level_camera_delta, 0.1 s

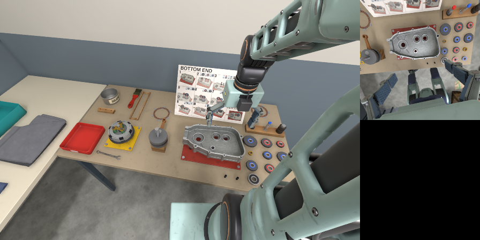R 182 459 352, 0 100 0, 100 0 -2, 138. Base. Camera 753, 0 77 63, 100 0 0

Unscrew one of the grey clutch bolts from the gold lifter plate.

R500500500500500500500 B503518497
